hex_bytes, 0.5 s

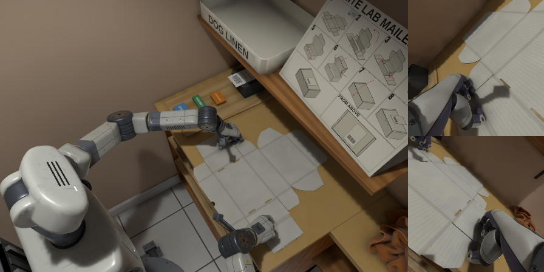R 107 1095 367, 12 99 10, 77 -15 62, 18, tips 17 23 106, 17 70 107, 6 43 74, -10 40 66, -22 39 60. L 15 1095 728, -14 99 -6, -91 -15 -39, 18, tips 17 -24 106, 17 -70 108, 6 -43 74, -10 -40 66, -22 -39 60. Base. Camera 1894, -6 81 58, 100 8 0

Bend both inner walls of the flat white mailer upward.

7F76FB7D380A7F7840CCE8008008008008008008008008008008008008008008008668948127FA7E1835CE4800800800800800800800800800800800800800800800800800800
